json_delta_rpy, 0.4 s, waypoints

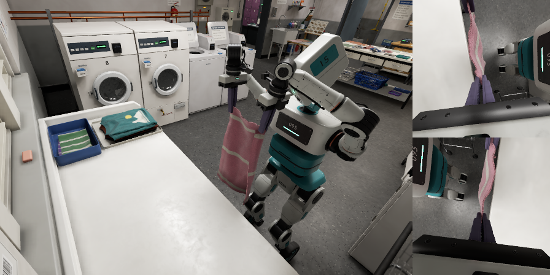R 420 -167 1264, -1 12 -99, 100 4 -1, 3. L 410 31 1264, 0 -12 -99, -100 -4 0, 7. Base. Camera 1037 528 1731, -47 -68 -57, -84 53 6

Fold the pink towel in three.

{"right": {"position": {"x": -0.1, "y": 0.1, "z": 0.5}, "rotation": {"roll": 0.0, "pitch": 0.0, "yaw": 0.1}, "grip": 0.00}, "left": {"position": {"x": 0.6, "y": -4.3, "z": -29.6}, "rotation": {"roll": -8.4, "pitch": -1.5, "yaw": 2.6}}, "base": {"forward": 0.6, "left": -0.1, "turn_left": 0.0}}
